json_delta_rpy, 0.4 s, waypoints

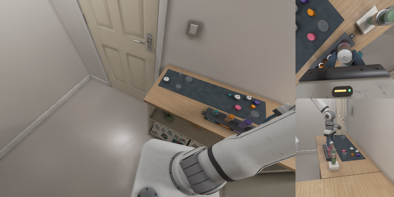R 352 -398 1001, 0 0 -100, -81 -59 0, 51. Base. Camera -7 166 1569, 55 12 -83, 22 -98 0

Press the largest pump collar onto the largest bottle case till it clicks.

{"arm": {"position": {"x": 1.7, "y": -0.6, "z": -9.3}, "rotation": {"roll": 2.4, "pitch": 1.8, "yaw": 0.1}, "grip": 0.37}}
